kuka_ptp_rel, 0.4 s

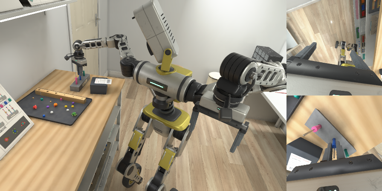R joints 75 134 -92 85 -78 79 132, 28 -680 90, 0 0 -100, -5 -100 0, 13. L joints -15 133 35 86 132 -104 21, 384 349 374, 0 0 -100, 0 -100 0, 110. Torso joints 348. Base. Camera 859 404 742, -72 -46 -52, -58 81 10

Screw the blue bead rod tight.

R: PTP_REL {A1 -2.31, A2 -0.16, A3 -0.11, A4 -0.20, A5 1.78, A6 -1.38, A7 29.35}
R: GRIP(10.1)
L: PTP_REL {A1 0.00, A2 0.03, A3 0.02, A4 -0.06, A5 0.02, A6 -0.04, A7 -0.02}
